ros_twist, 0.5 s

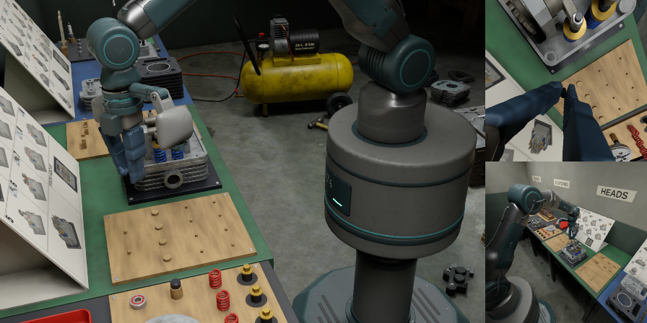R 632 136 78, -1 3 -100, -65 76 3, 8. Base. Camera 668 1071 635, -22 -83 -51, -96 27 -4

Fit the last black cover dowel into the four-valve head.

twist: {linear: {x: -0.023, y: -0.104, z: 0.014}, angular: {x: 0.02, y: 0.02, z: -0.11}}
gripper: {position: 0.006}
cmd_vel: {linear: {x: 0.000, y: 0.000}, angular: {z: 0.000}}
